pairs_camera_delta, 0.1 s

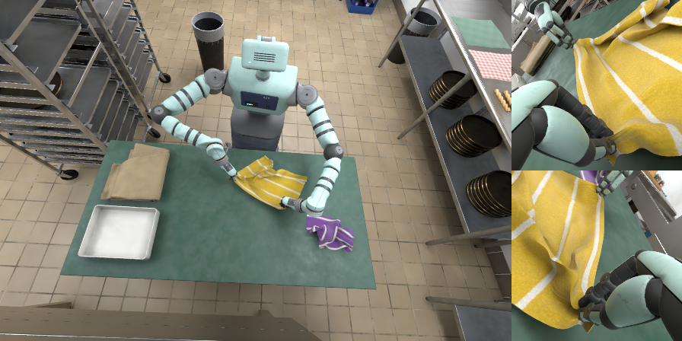R -120 34 1188, -2 48 88, 66 67 -35, 0, tips 12 33 105, 19 41 105, 4 43 105. L 145 173 1142, -13 40 91, 91 42 -5, 0, tips 12 -30 104, 17 -41 105, 4 -39 105. Base. Camera 1147, 7 -43 -90

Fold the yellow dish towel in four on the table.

R: position x=-1 y=-13 z=-14 rotation rx=+0.2 ry=-1.1 rz=-2.3 thumb thumb_x=+3 thumb_y=+22 thumb_z=-9 index index_x=-3 index_y=-13 index_z=-6 middle middle_x=+0 middle_y=-7 middle_z=-3 | L: position x=+3 y=-18 z=-12 rotation rx=+0.3 ry=-1.7 rz=-1.9 thumb thumb_x=+3 thumb_y=-19 thumb_z=-8 index index_x=+0 index_y=+13 index_z=-6 middle middle_x=+0 middle_y=+5 middle_z=-3 | base forward=+0 left=+0 turn_left=+0.0
